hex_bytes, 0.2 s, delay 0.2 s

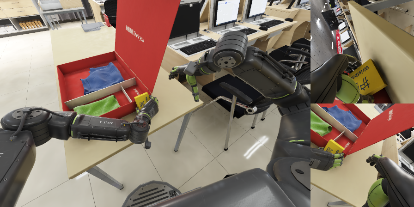R 111 328 367, 0 100 0, -52 0 85, 96, tips 15 -31 112, 21 124 112, 4 124 113, -13 124 110, -29 120 89. L -56 474 398, -47 44 77, -85 0 -52, 65, tips 15 -8 125, 21 -88 125, 4 -88 125, -12 -88 121, -28 -87 109. Base. Head -16 49. Camera 521, 0 75 66, 100 0 0

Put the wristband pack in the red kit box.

8008008008008008000008008008008008008008008008008008008008008008008057F679B8048697F879A800800800800800800800800800800800800800800800800800800800800
